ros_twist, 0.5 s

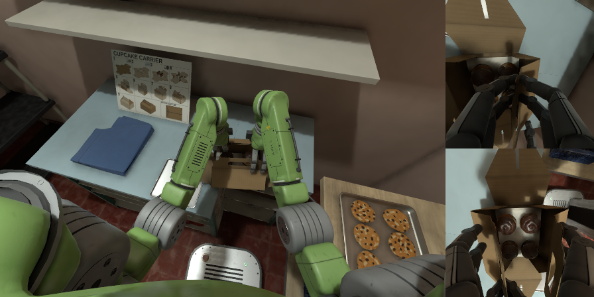R 486 -67 151, 0 0 -100, -100 -8 0, 124, tips 18 -70 146, 18 70 146, -18 70 146, -18 -70 147. L 518 71 152, 28 -8 -96, 96 8 27, 0, tips 18 4 146, 18 -7 147, -18 -8 146, -18 4 146. Base. Head 8 57. Camera 102 10 761, 54 8 -84, 14 -99 0

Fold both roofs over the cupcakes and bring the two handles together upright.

right_twist: {linear: {x: 0.000, y: 0.000, z: 0.000}, angular: {x: 0.00, y: 0.00, z: 0.00}}
right_gripper: {position: 0.124}
right_thumb: {thumb_x: 0.000, thumb_y: 0.000, thumb_z: 0.000}
right_index: {index_x: 0.000, index_y: 0.000, index_z: 0.000}
right_middle: {middle_x: 0.000, middle_y: 0.000, middle_z: 0.000}
right_ring: {ring_x: 0.000, ring_y: 0.000, ring_z: 0.000}
left_twist: {linear: {x: -0.020, y: -0.003, z: -0.043}, angular: {x: -0.06, y: 0.65, z: 0.00}}
left_gripper: {position: 0.000}
left_thumb: {thumb_x: 0.000, thumb_y: 0.000, thumb_z: 0.000}
left_index: {index_x: 0.000, index_y: 0.000, index_z: 0.000}
left_middle: {middle_x: 0.000, middle_y: 0.000, middle_z: 0.000}
left_ring: {ring_x: 0.000, ring_y: 0.002, ring_z: 0.001}
cmd_vel: {linear: {x: 0.000, y: 0.000}, angular: {z: 0.000}}
head: {pan: 0.00, tilt: 0.00}
